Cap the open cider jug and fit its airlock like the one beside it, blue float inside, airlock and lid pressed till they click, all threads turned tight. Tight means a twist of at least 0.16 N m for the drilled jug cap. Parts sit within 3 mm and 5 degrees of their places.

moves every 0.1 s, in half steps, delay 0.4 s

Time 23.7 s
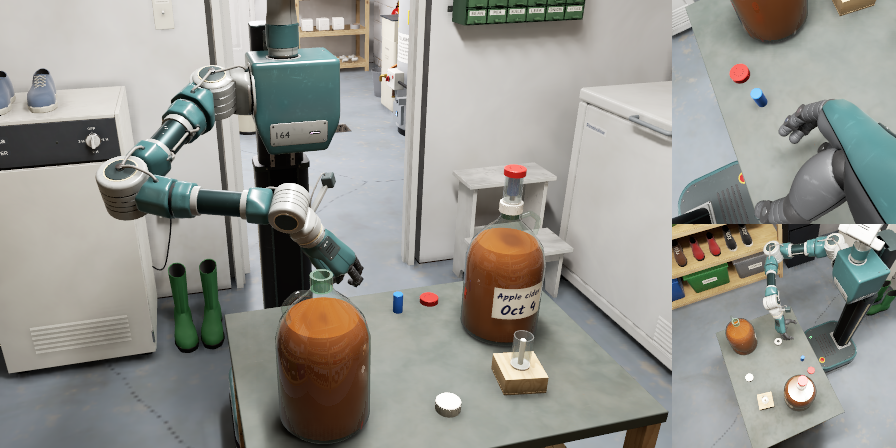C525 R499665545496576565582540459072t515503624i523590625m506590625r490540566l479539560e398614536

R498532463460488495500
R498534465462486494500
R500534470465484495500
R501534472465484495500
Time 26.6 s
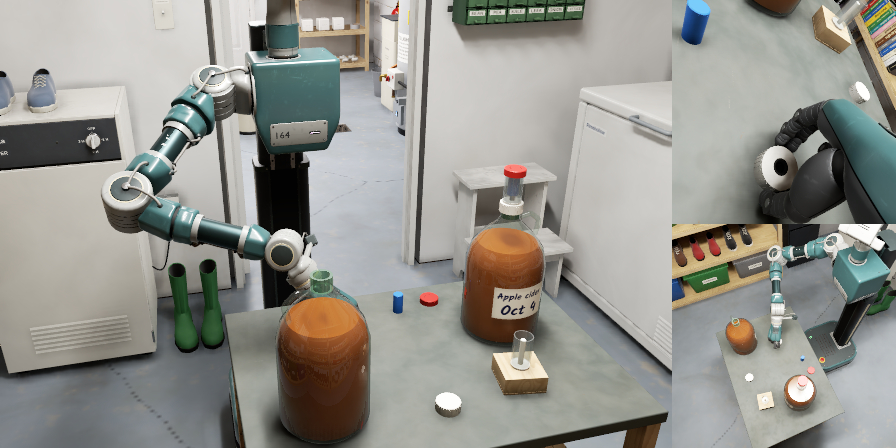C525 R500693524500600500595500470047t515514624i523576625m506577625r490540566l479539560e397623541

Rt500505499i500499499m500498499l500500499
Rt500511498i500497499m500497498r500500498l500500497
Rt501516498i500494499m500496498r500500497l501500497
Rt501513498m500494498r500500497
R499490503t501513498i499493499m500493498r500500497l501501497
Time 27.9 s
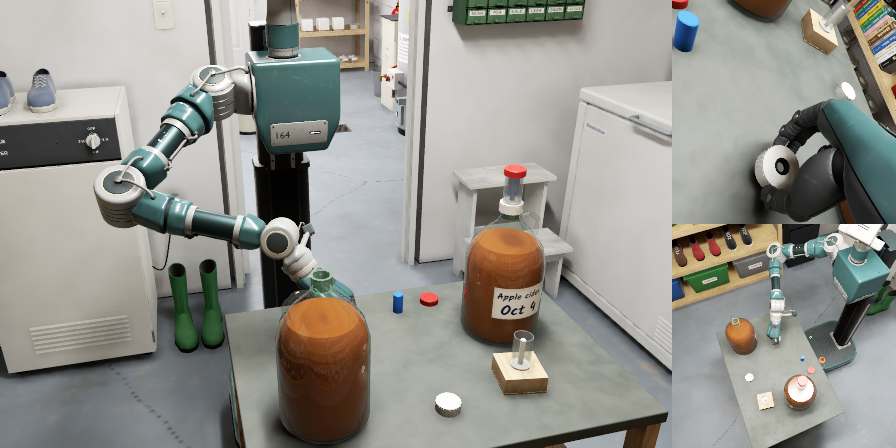C525 R496684523500600500594500466039t515518624i524572625m506572625r490540560l479540554e393619541

R460396463500516500500
R461396461500516500500
R463398455500516500500r500502499
R466400450500516500500e486450503
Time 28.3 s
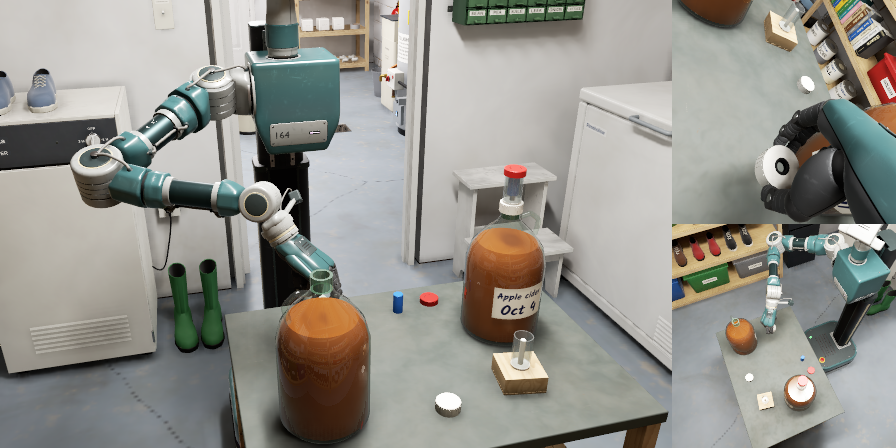C525 R488664517500600500590500456039t515518624i524572625m506572625r490541557l478541552e384608542

R469402447501516502500e495450498
R473404441501516502500
R479408433500516500500
R488414424500516500500
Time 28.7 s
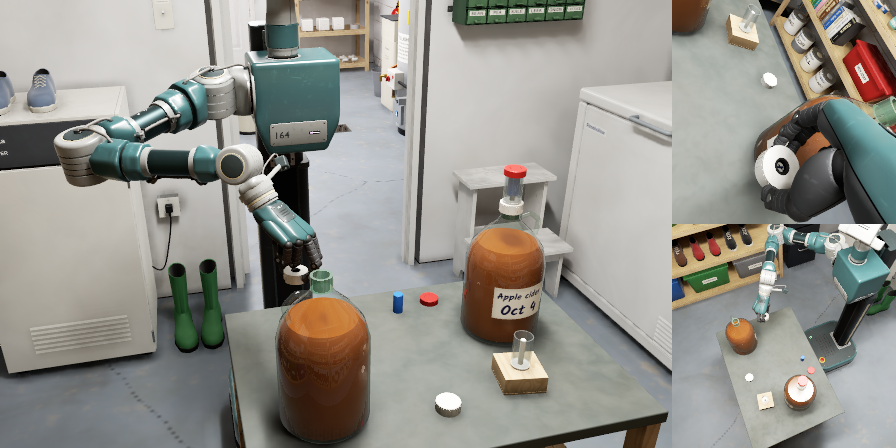C525 R479643509500600499584499446039t515518624i524572625m506572625r490542556l478542551e379598544

R500424413500516500500
R517442407500516500500
R537466405498516501500
R551490415498514501500
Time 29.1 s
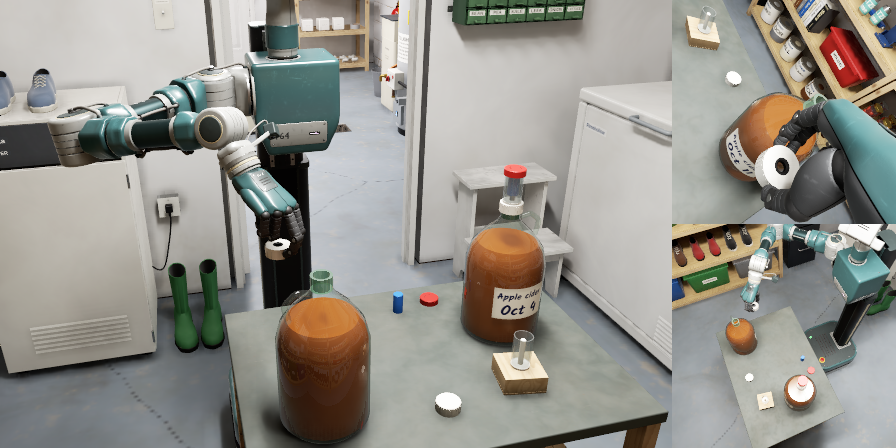C525 R473624496500600500578500437039t515518624i524572625m506572625r490543556l478542551e379590543

R559508433498512501500
R555516458498510501500
R545512482
R529506498
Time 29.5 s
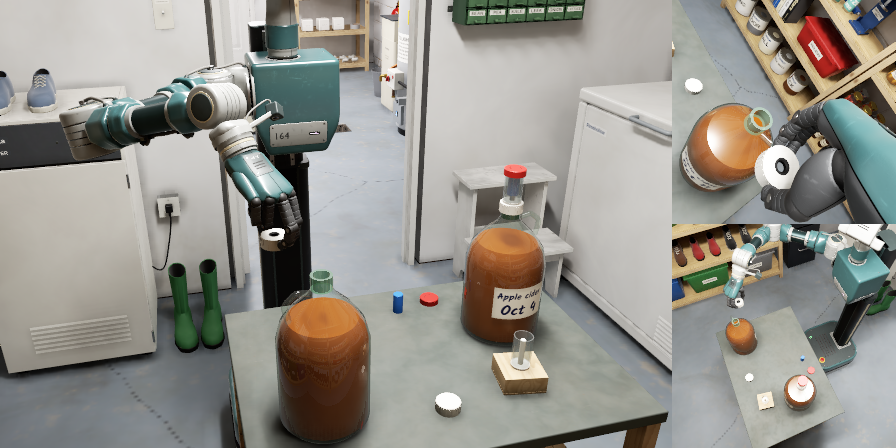C525 R476612478500600501571500429039t515518624i524572625m506572625r490543556l478542551e389585536

hold
hold
hold
R509500507500494500500
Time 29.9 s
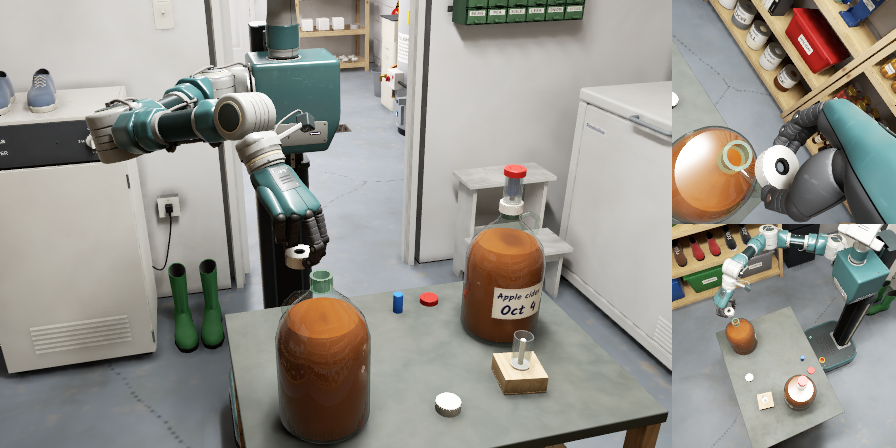C525 R486614468500600501566501425039t515518624i524572625m506572625r490543556l478542551e402584530

R517502513498486501500
R524504521498480501500
R527508522500478500500
R522518520500482500500
